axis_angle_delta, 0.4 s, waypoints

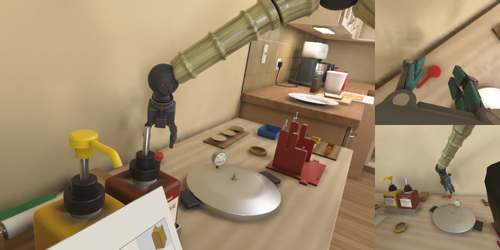R 931 -149 88, 24 -32 -92, -79 -61 0, 66. Camera 420 479 418, 52 -79 -32, -81 -57 11

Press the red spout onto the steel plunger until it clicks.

position: 0.0 0.0 -1.0; rotation: 0.03 -0.91 -0.40 0.2; gripper: 6.9
